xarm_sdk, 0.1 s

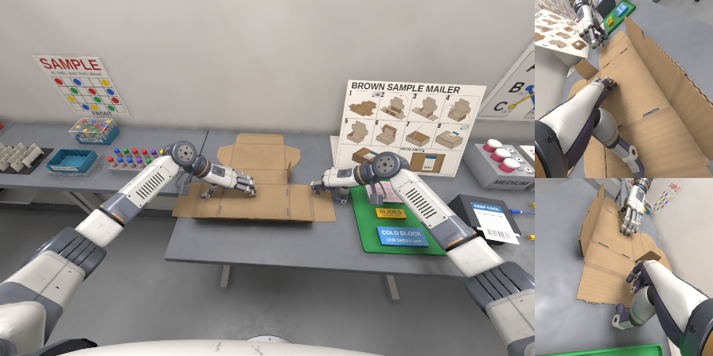R 559 -161 11, 4 12 -99, 28 95 13, 29, tips 16 16 107, 16 77 107, 6 44 74, -10 40 66, -22 39 60. L 550 158 -3, 2 -2 -100, -11 99 -2, 96, tips 15 37 105, 21 -130 107, 4 -130 108, -13 -131 104, -30 -124 85. Base. Head 3 50. Camera 124 4 620, 64 4 -77, 6 -100 0
right.set_servo_cartesian([559.4, -160.8, 11.1, 172.7, 0.0, 163.7])
right.set_gripper_position(261)
right.move_thumb(15.7, 16.1, 106.8)
right.move_index(16.0, 77.4, 107.2)
right.move_middle(6.0, 43.7, 74.3)
right.move_ring(-10.0, 40.0, 65.9)
right.move_little(-21.6, 39.5, 59.6)
left.set_servo_cartesian([550.2, 158.4, -3.1, -178.7, 0.8, -173.6])
left.set_gripper_position(850)
left.move_thumb(14.8, 36.9, 105.4)
left.move_index(21.0, -129.8, 106.9)
left.move_middle(4.2, -130.4, 107.8)
left.move_ring(-12.7, -130.7, 104.3)
left.move_little(-30.4, -124.1, 84.6)
base.move(0.0, 0.0, 0.0)
head.move(3.5, 50.3)

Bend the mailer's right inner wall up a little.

right.set_servo_cartesian([560.7, -156.6, -2.8, 172.9, 0.0, 163.6])
right.set_gripper_position(257)
right.move_thumb(16.4, 15.8, 106.6)
right.move_index(15.6, 77.5, 107.5)
right.move_ring(-10.0, 40.0, 66.3)
right.move_little(-20.7, 39.0, 60.0)
left.set_servo_cartesian([547.1, 160.2, -15.2, -179.8, 0.0, -174.6])
left.move_thumb(13.8, 32.0, 109.3)
left.move_middle(7.2, -120.4, 113.9)
left.move_ring(-12.6, -130.7, 104.3)
left.move_little(-30.6, -125.0, 83.3)
base.move(0.0, -0.1, 0.0)
